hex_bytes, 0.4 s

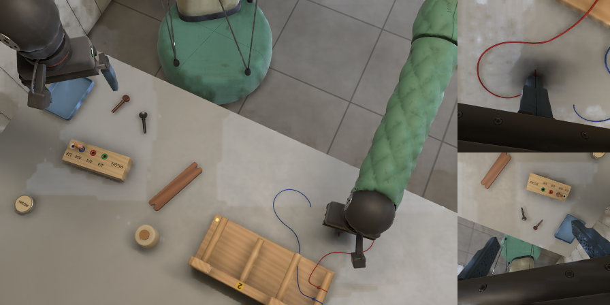R -275 664 342, 0 100 0, -98 0 -19, 110. L 251 960 135, 0 100 0, -95 0 30, 0. Camera 974, -1 95 32, 100 1 0

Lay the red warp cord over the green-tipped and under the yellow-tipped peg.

80080080080080080000083082D4CB8017F7A41FF7
